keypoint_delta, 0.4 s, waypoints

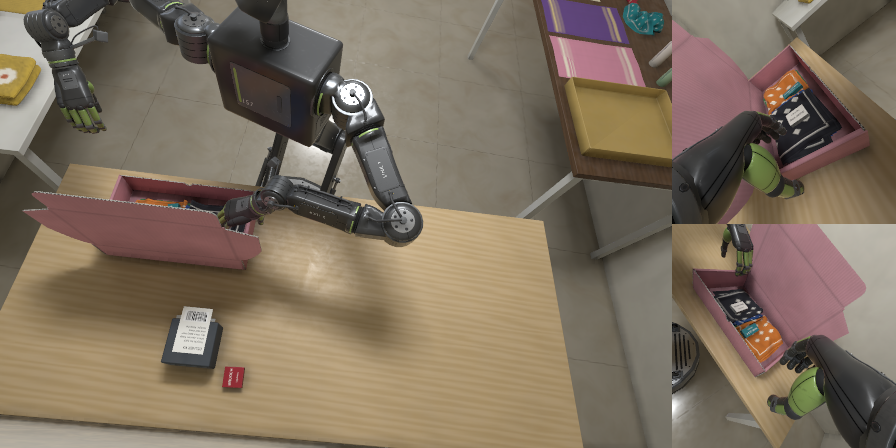R -554 831 674, 0 100 0, 33 0 -94, 50, tips 15 14 124, 21 79 125, 4 79 125, -12 80 122, -28 82 109. L -166 958 449, 0 100 0, 100 0 -2, 76, tips 15 -1 124, 21 -92 126, 4 -92 125, -13 -92 122, -28 -94 107. Base. Camera 1082, 9 90 42, 100 -10 0

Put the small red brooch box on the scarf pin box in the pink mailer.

R501499501501501495498501504t500500500i500500500m500500500r500500500l500499501 L641503445502499503502500503t500500500i500501500m500500500r500500500l500500500 B500500500
